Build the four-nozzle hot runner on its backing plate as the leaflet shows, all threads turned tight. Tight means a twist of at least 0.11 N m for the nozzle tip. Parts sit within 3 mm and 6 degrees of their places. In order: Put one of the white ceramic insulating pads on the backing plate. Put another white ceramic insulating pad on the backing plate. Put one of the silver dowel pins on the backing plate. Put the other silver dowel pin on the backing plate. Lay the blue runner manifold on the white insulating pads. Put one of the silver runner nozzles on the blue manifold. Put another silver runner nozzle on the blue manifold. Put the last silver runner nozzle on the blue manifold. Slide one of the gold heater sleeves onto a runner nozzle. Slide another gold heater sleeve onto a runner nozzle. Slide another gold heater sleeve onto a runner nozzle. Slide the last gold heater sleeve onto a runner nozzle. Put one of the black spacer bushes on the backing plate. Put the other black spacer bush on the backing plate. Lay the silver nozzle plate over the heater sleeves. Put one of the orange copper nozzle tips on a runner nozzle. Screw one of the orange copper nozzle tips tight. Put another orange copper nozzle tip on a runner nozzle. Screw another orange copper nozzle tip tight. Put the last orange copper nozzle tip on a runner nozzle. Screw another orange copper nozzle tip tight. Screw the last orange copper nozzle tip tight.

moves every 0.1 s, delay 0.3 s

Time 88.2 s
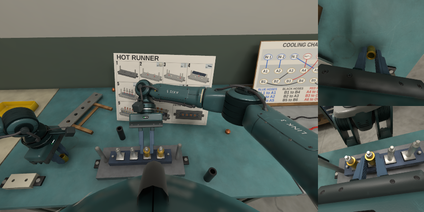C546 R489608300504556417400500496021e552563310 L409625302500600499504499400021e365541249

R500500500500500500510
hold
hold
hold
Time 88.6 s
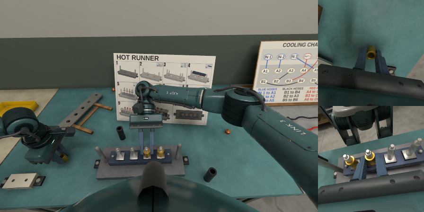C546 R489608300504557418400500496026e552563310 L409625302500600499504499400021e365541249

R500492500 L500491500
R500477500 L500476500
R503465502501503500509 L502462500
R506461504501508500500 L505453499
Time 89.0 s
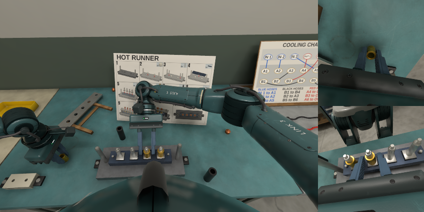C546 R489608300504557418400500496031e552563310 L409625302500600499504499400021e365541249

R513466509501512500500e532481503 L512450499
R521477514502516500500 L523454499
R528487518502518500500 L535462498
R530494519502518500500 L543472497e509485533
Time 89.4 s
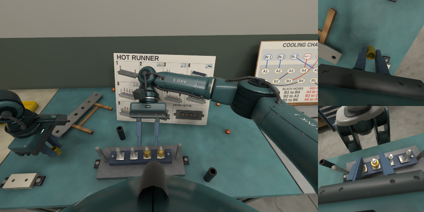C546 R491594301497558418400500504040e557558312 L411607302500600499504499400021e364539245

R531498520502518499500 L549481497e513480540
R531500520502518499500 L551486497
R531501520502519499500 L552488497
R531501520502518499500 L553489497
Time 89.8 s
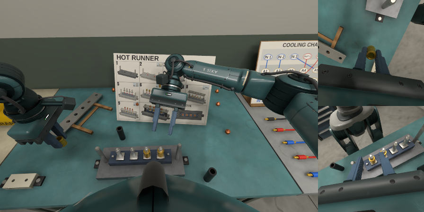C546 R504589310474561425406500533040e581553309 L429592301499600499504499400021e368532259

R531501520502518498500 L553494497
R532500521502518498500 L552500498
R532500521502518499500 L542510498e535494536
R532501521501518499500 L526521498
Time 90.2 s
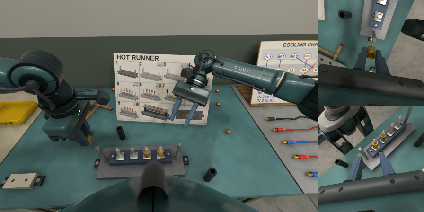C546 R518589318456564437419500558040e596552301 L452587300499600499504499400021e381525280

R532501521501518498500 L512521499
R531501521502518498500e520493483 L504510500
R532500521502518498500
R533500522501519498500 L500500500501500500500
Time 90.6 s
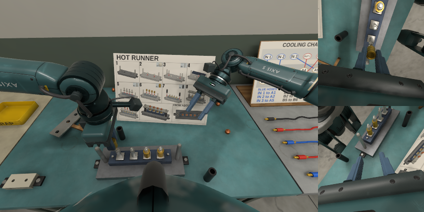C546 R532589328441566453438500578040e608550292 L465594299499600499504499400021e392526291

R532501523501519497500 L499500500
R532501524501518497500
R530500527501518498500
R527501530501518498500
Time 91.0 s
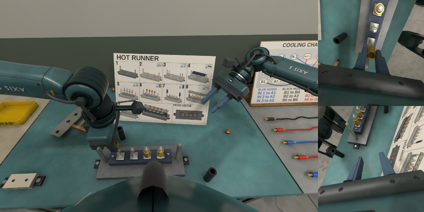C546 R546589337433569472462500593040e615548285 L465595299500600500504500400021e392526291

R523501533500518497500
R520500536500518497500
R516500538500518498500
R512501539500519498500
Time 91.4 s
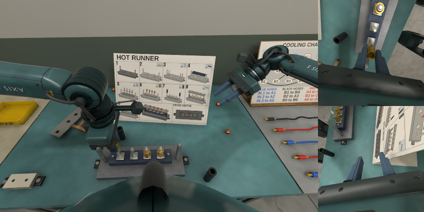C546 R558589350431572492489501599040e617547283 L465595299500600500504500400021e392526291

R509501540500519497500e490494512
R507500541500518497500
R507500542500518498500
R507502541500518498500
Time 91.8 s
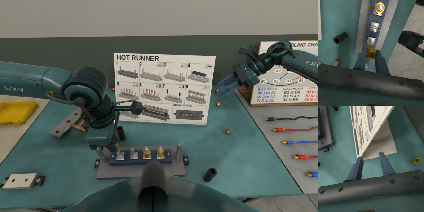C546 R563590365433574508513501599040e615547286 L465595299500600500504500400021e392526291

R506503540500519497500
R506505540499519497500
R506511538499518498500
R506519535499518498500
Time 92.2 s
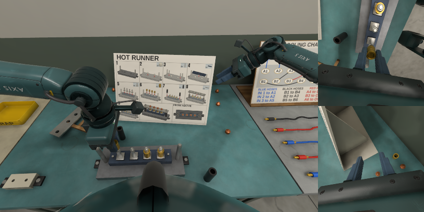C546 R567590385441576527543501590040e605545295 L465595299500600500504500400021e392526291

R506527528499519498500
R505533520499519498500
R504536512499518498500
R503535506499516498500
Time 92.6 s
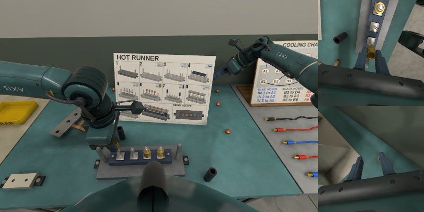C546 R569597400453579540566501575040e594547303 L465595299500600500504500400021e392526291

R501528502499513499500
R501518501499509499500
R501510500500505499500
R500504500
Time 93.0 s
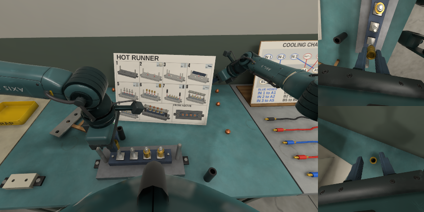C546 R571610403464580548581501559040e592552304 L465595299500600500504500400021e392526291

R500501500500500500500
hold
hold
R500510500 L500503500
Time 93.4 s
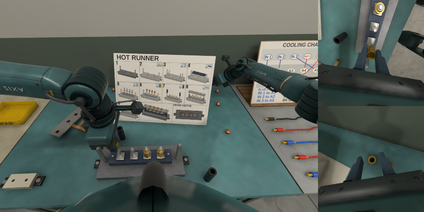C546 R571614404468581550585500553040e592553303 L465595299500600500504500400021e392526291

R499519500 L500507500
R499520500 L500508500
R500514500500500500460 L500509500
R500508499 L500512500
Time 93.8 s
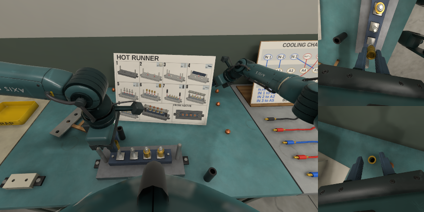C546 R571618404468581549584500554040e590556304 L465596299500600500504500400021e392527292

L500515500
L500519500
L500522500
L500519500
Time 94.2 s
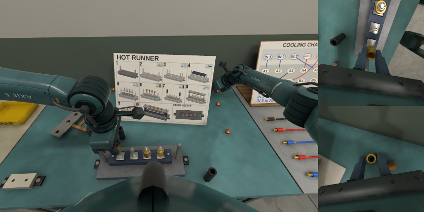C546 R570622404468581549584501554021e589558304 L465601299500600500504500400021e392530292

L500514500
L500508500
hold
hold
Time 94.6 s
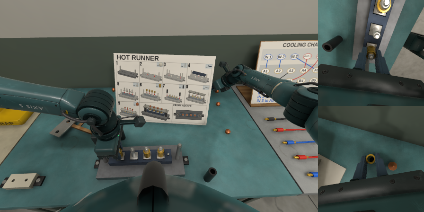C546 R570622404468581549584501554020e589558304 L465609299500600499504499400021e393534294

L500500500500500500510
hold
hold
hold
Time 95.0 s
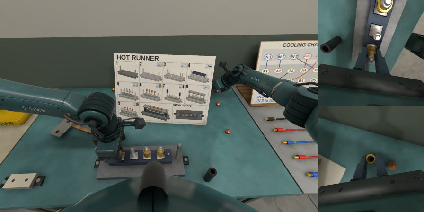C546 R570622404468581549584500554020e589558304 L465610299500600500504500400025e393535294

R500498499 L500498500
R500488491500498500500 L500485500e499489498
R501479480500496500500 L498469500e496481494
R502479464500493500500e545478474 L490459500e487477485
R501483451500491500500 L479459500
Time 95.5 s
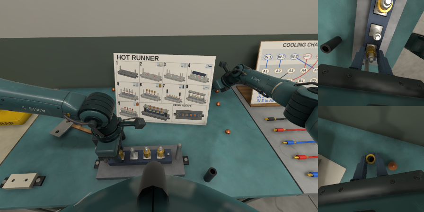C546 R570622403468581549584501554020e592556302 L465609299500600499504499400031e393533293

R500487445500490500500 L464471501
R500490444499490500500 L453485502
R501492444499490500500 L447496502
R501492445500489500500 L445501502
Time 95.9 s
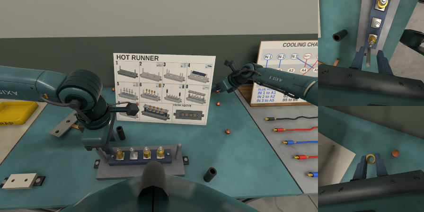C546 R571613386464581546578500562020e612548289 L458592299500600500504500400031e383526283

R501492444500489500500 L445502503
R500491444499490500500 L445502503
R494491445499490500500 L445503503
R486490448500489500500 L448505502
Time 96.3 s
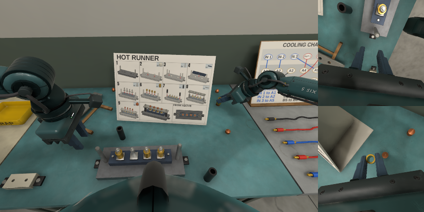C546 R571610362457581540568499573020e624545271 L436590300500600500504500400031e369532261

R474489454500489500500 L458508502
R464489461499490500500 L471510501
R456489470499490500500 L485507501
R451489477500490500500e495497518
